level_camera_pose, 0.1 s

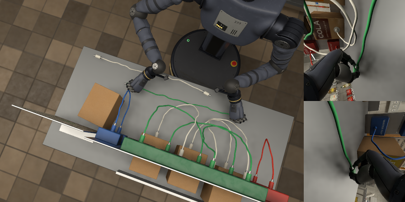R -149 1332 313, -70 68 23, -31 0 -95, 4, tips 15 33 124, 16 60 125, 6 44 71, -10 40 63, -21 39 57. L 456 1332 127, 69 68 -26, 35 0 93, 5, tips 15 -32 124, 16 -61 125, 6 -44 70, -10 -40 62, -21 -39 56. Base. Camera 1345, -2 99 16, 100 2 0
R463833328430568523469500405004t500500500i500500500m500500500r500500500l500500500 L614833282569568474535500593005t500500500i500500500m500500500r500500500l500500500 B500500500

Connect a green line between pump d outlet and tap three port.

R463833328430568523469500405000t500509498i501491498m500500497r500500498l500500498 L614834282569568474535500593000t500496499i500503499m500500498r500500498l500500499
